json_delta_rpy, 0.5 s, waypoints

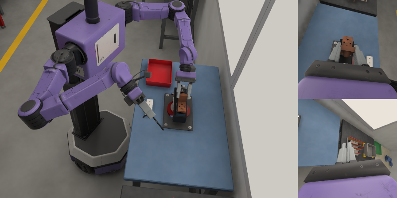R 523 -277 1166, 81 -13 -57, 43 -54 73, 4. L 566 3 1024, 30 -68 -67, -91 -41 1, 40. Base. Camera 761 -841 1980, -26 59 -76, 87 48 7

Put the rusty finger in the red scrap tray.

{"right": {"position": {"x": -1.4, "y": 0.1, "z": 0.0}, "rotation": {"roll": 0.2, "pitch": 0.3, "yaw": 0.0}, "grip": 0.00}, "left": {"position": {"x": -32.8, "y": 32.7, "z": 65.9}, "rotation": {"roll": 0.0, "pitch": -0.1, "yaw": 0.6}, "grip": 0.32}}
